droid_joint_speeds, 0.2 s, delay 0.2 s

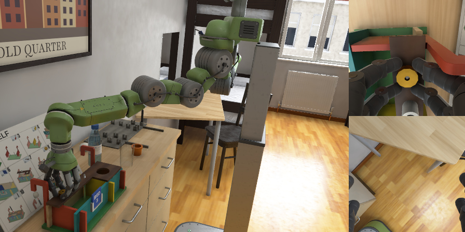R joints 91 -6 94 20 57 -112 85, 161 -721 226, 34 -28 -90, -71 -71 -5, 126, tips 18 -74 147, 18 74 147, -18 74 147, -18 -74 147. L joints 52 47 37 1 33 -103 156, 444 667 114, 0 -1 -100, 100 -6 0, 11, tips 19 14 146, 18 -14 147, -18 -14 146, -18 13 147. Torso joints 744. Base. Camera -92 1393 686, 24 -92 -32, -96 -28 9

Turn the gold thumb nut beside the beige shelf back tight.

[0.00, 0.00, 0.00, 0.00, 0.00, 0.00, 0.00, 0.00, 0.000, 0.000, 0.000, 0.000, 0.000, 0.000, 0.000, 0.000, 0.000, 0.000, 0.000, 0.000, 0.00, 0.00, 0.00, 0.00, 0.00, 0.00, 0.00, 1.00, 0.000, -0.015, 0.000, 0.000, 0.020, 0.001, 0.000, 0.018, 0.000, 0.000, 0.011, -0.004, 0.000, 0.000, 0.000, 0.00]
